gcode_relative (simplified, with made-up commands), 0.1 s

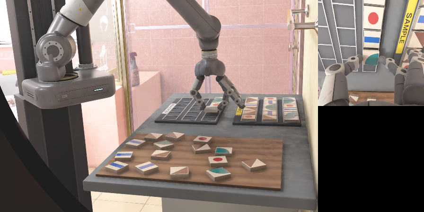R 317 479 53, 2 1 -100, 77 64 2, 42, tips 0 -35 176, 30 105 171, 0 31 178, -30 114 166. Base. Camera 1471 -527 472, -80 53 -26, 57 82 -6

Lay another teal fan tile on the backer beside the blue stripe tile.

G91 G1 X0.1 Y0.1 Z-1.2 A-0.2 B-0.1 C-0.3 S27.5
